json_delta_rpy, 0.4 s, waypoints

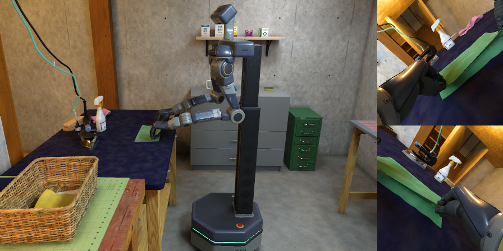R 481 -55 883, 48 9 -87, 86 17 49, 0, tips 15 44 125, 22 54 127, 4 50 127, -12 47 122, -28 49 109. L 475 184 883, 48 -9 -87, -85 18 -49, 0, tips 16 -40 125, 22 -51 126, 5 -48 126, -12 -47 122, -27 -49 110. Base. Camera 218 1842 1511, 3 -95 -32, -100 -3 0

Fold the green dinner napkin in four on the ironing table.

{"right": {"position": {"x": 0.0, "y": 0.1, "z": 0.1}, "grip": 0.11, "thumb": {"thumb_x": 0.0, "thumb_y": -13.0, "thumb_z": -0.9}, "index": {"index_x": -1.0, "index_y": 10.1, "index_z": -1.0}, "middle": {"middle_x": -0.1, "middle_y": 14.1, "middle_z": -1.1}, "ring": {"ring_x": -1.1, "ring_y": 21.6, "ring_z": 1.9}, "little": {"little_x": -0.1, "little_y": 15.6, "little_z": 0.0}}, "left": {"position": {"x": 0.0, "y": 0.0, "z": 0.1}, "grip": 0.12, "thumb": {"thumb_x": -1.0, "thumb_y": 10.0, "thumb_z": 0.0}, "index": {"index_x": -1.0, "index_y": -13.1, "index_z": 0.0}, "middle": {"middle_x": -0.3, "middle_y": -16.1, "middle_z": 0.8}, "ring": {"ring_x": -0.1, "ring_y": -15.6, "ring_z": -0.1}, "little": {"little_x": -1.1, "little_y": -19.4, "little_z": 1.0}}}
